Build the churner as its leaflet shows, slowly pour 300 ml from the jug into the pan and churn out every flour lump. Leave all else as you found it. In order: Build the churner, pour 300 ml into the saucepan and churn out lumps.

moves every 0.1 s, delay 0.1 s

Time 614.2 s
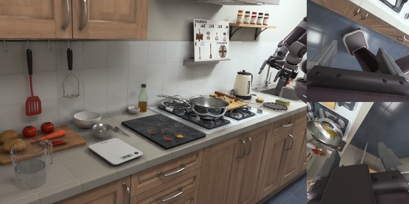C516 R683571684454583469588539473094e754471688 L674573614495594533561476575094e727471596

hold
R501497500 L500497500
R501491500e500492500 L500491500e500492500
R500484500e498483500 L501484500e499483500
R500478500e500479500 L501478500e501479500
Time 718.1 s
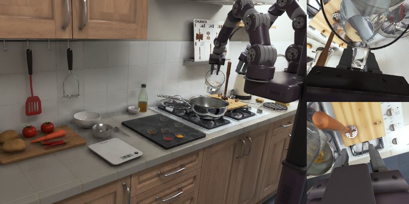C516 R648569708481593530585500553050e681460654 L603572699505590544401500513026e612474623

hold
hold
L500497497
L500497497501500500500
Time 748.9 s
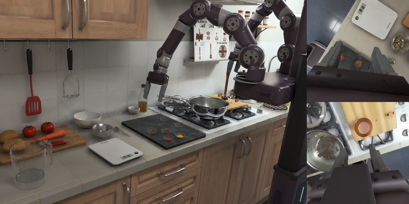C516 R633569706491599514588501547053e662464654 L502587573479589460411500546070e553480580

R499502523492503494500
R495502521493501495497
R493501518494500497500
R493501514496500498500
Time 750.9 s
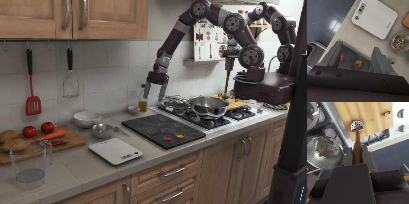C516 R631568717500600500589500545023e657472665 L502587573479589460411500546070e553480580

R505477486505500502500
R507469474509499505500
R507466463510496507500
R504469457509491506500
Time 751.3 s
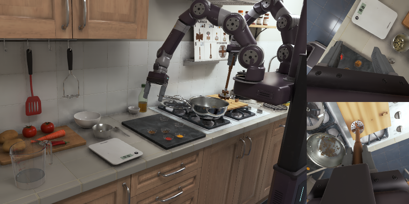C516 R632557709494599511589500546023e661463654 L503587573479589460411500546070e553480580

R499477458507488505500
R494486461505485504500
R490492464503483503500
R486495464502483502500
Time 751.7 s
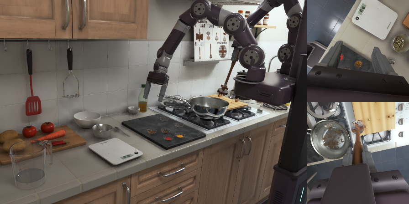C516 R630549691484597521578500562023e670453634 L503587573479589460411500546070e553480580

R481497464501484501500e502494487 Le501500500
R477500464499485500500
R473504466498486499500
R469508469498487498500
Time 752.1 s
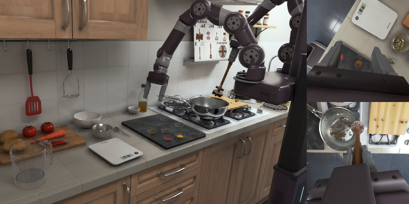C516 R620549676479596517562500578023e671451627 L503587573479589460411500546070e553480580

R465517475496490495500
R462526481494494492500
R463533490494497491500
R468536498495499491500
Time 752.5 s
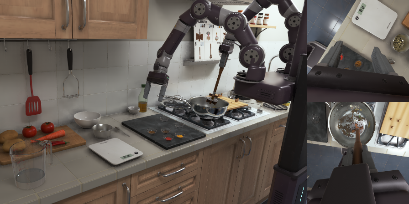C516 R603558667488599507552500586023e658455632 L502587573479589460411500546070e553480580

R478530502496500493500
R487521504497500496500
R496511502
R501503500500500500500
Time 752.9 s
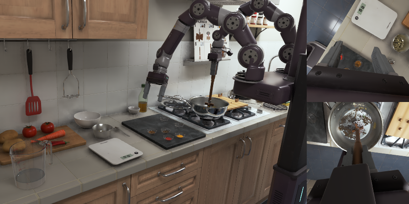C516 R594570669498600500551500586023e641466641 L502587573479589460411500546070e553480580

hold
R501499500
hold
hold
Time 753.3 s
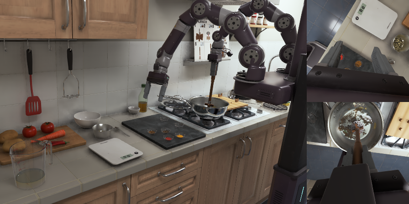C516 R594570668498600501551500586023e640466641 L503587573479589460411500546070e553480580

R501499501
R501499501
hold
hold
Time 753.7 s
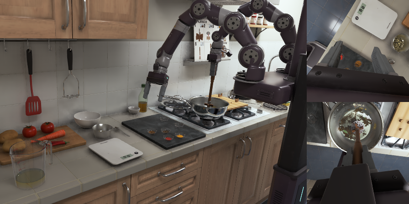C516 R594571669498600501551500586023e639467641 L502587573479589460411500546070e553480580

hold
hold
hold
hold
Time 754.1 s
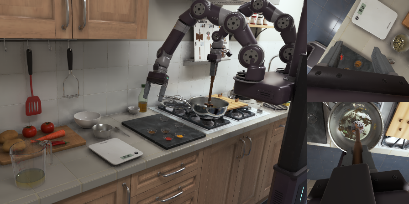C516 R594570669498600501551500586023e639467641 L502587573479589460411500546070e553480580

hold
R499501503500524500500
R495503505500548500500
R492504504499556501500
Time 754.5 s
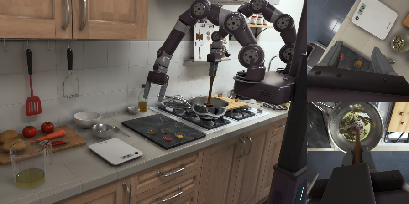C516 R593571670499600501572500570023e639467642 L502587573479589460411500546070e553480580

R490504501499556501500
R489502495500556501500
R489499490500556501500
R493499484500557501500
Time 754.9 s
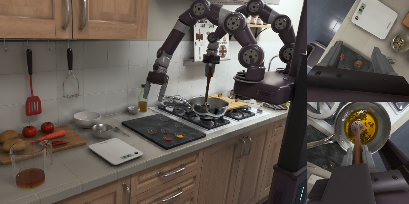C516 R588573670499600501600502492023e635470643 L502587573479589460411500546070e553480580

R497499480500557501500
R506498479499556501500
R515498481499549501500
R522499487499509500500
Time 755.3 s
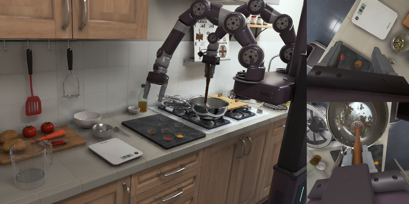C516 R587573661498600501559502419023e635469639 L502587573479589460411500546070e553480580

R525499493500466499500
R526499502500446499500
R525498509500443499500
R521498516501444499500
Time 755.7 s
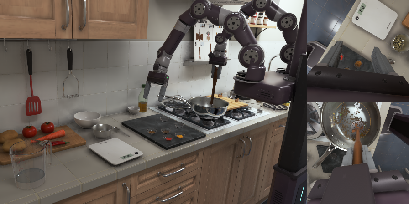C516 R597573659497600501590503456023e640465637 L502587573479589460411500546070e553480580

R516499522501443499500
R508499525501443499500
R500499527501442500500
R491499525501443500500
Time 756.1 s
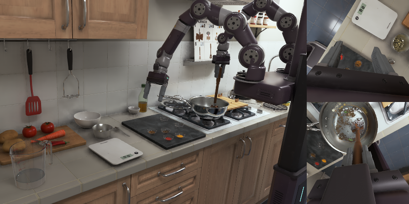C516 R602573669498600500591502540023e643465641 L502587573479589460411500546070e553480580

R483499521501443500500
R477498514501443500500
R474499507501443501500
R473499498501444501500
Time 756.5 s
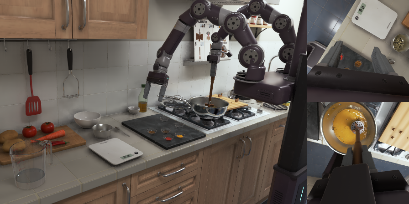C516 R592573677499600500516500599023e637471647 L502587573479589460411500546070e553480580

R475499489501444501500
R480498480501444501500
R486498473501443501500
R495498470501443501500
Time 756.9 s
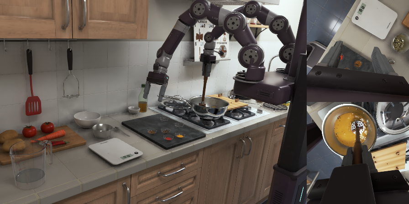C516 R583573672499600501444499583023e633473645 L502587573479589460411500546070e553480580

R505499470500444500500
R515498473500443499500
R523498477500451499500
R529499485500492500500
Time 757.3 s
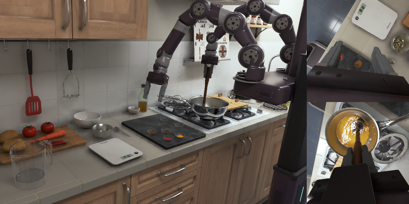C516 R585573659498600501401498512023e633470638 L502587573479589460411500546070e553480580

R532499493499535500500
R532498503498554500500
R531498512499557499500
R524499521499557499500
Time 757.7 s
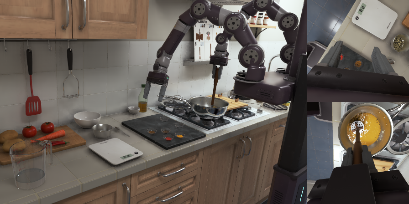C516 R598573657497600501418497557023e641465635 L502587573479589460411500546070e553480580

R517499527499558500500
R507499531499558500500
R498499532499557500500
R488499528500557500500
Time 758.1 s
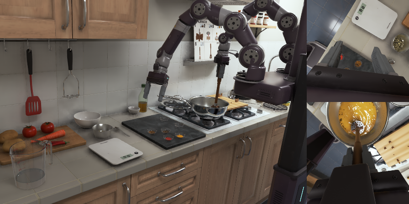C516 R604573669498600500491500600023e644464641 L502587573479589460411500546070e553480580

R480499524501557500500
R475499516500556501500
R471498507500556502500
R470498496500557501500
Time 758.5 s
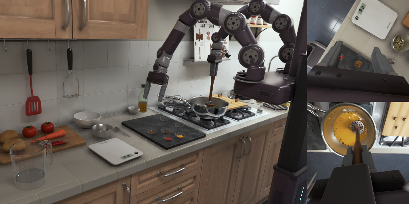C516 R595573678499600500570501571023e639470647 L502587573479589460411500546070e553480580

R473499487500557501500
R479499479500556501500
R486498473500556501500
R496498470500556501500
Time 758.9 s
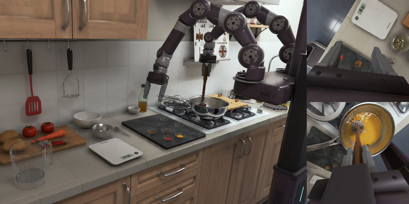C516 R583573672499600501600501492023e632473645 L502587573479589460411500546070e553480580

R505499469499557501500
R515499471499557501500
R523498476499549500500
R529498485499509500500
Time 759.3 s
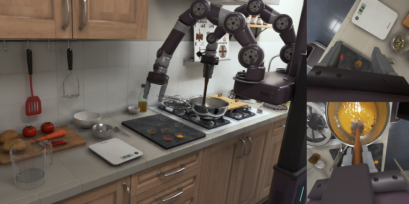C516 R585573659498600501560502420023e633470638 L502587573479589460411500546070e553480580

R533499494500465499500
R533498504501447499500
R530498512500443499500
R524499520500443498500
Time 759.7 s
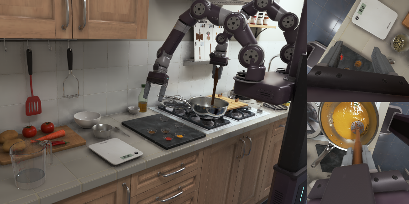C516 R600573658497600501595503468023e643464636 L502587573479589460411500546070e553480580

R517499527501444499500
R508499531501443499500
R498499532501443499500
R488499529501443500500
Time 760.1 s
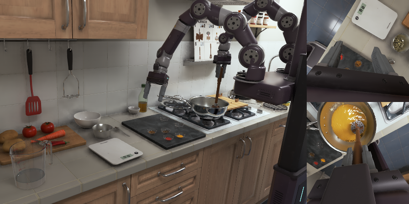C516 R604573669499600500591501541023e645464640 L502587573479589460411500546070e553480580

R480499524501443501500
R474499516502443501500
R471498507502443501500
R471498496501444501500
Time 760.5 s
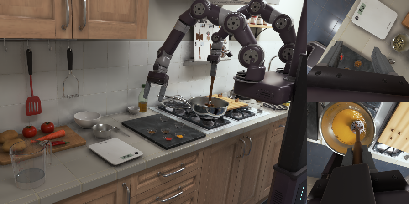C516 R595573678499600500526500596023e639470647 L502587573479589460411500546070e553480580

R472498487501444501500
R478499479501444501500
R485499473501443500500
R496499469500444500500
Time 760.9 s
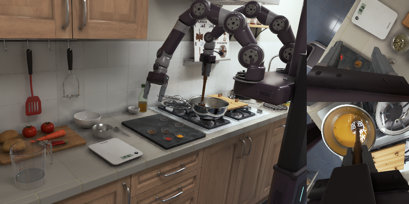C516 R583573672498600501444498583023e633473645 L502587573479589460411500546070e553480580

R506498468500443500500
R516498472500443500500
R524498477500451500500
R529498485500491500500
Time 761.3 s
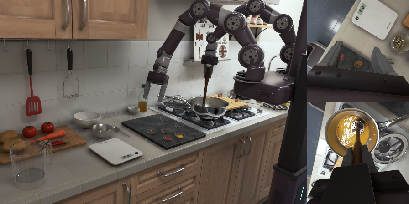C516 R585573659498600501401498511023e634470638 L502587573479589460411500546070e553480580

R533499493499535499500
R533499503499554499500
R530498513499557500500
R525499521499558500500
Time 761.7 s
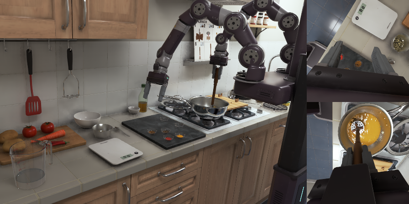C516 R598573657498600501417497556023e641465635 L502587573479589460411500546070e553480580

R518499527499558500500
R507499531499557499500
R498499532499558500500
R488499530500558501500
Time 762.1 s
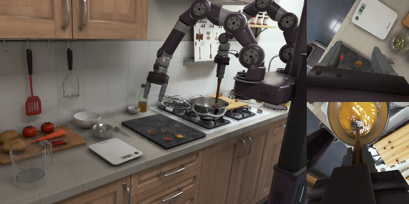C516 R604573669499600500490500599023e645465640 L503587573479589460411500546070e553480580

R482499524500553501500
R488498513500533500500
R497498504501511501500
hold
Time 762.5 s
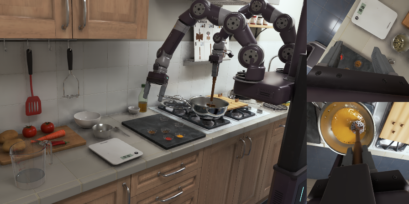C516 R598573677499600500549500587023e641469646 L502587573479589460411500546070e553480580

hold
R502499500
hold
hold
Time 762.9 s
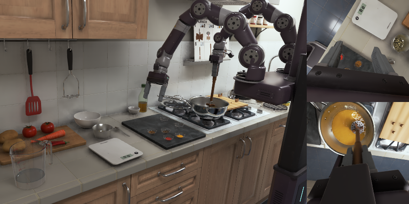C516 R599573677498600501550500587023e641469646 L503587573479589460411500546070e553480580

hold
R513497491500524500500
R524496480500548500500
R523495471499556500500
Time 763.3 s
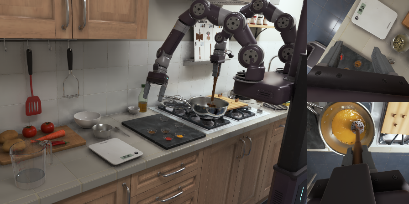C516 R601573675498600502570500571023e642467645 L502587573479589460411500546070e553480580

R514495466498557500500
R502497464498557500500
R489499466499557500500
R477499472499556500500
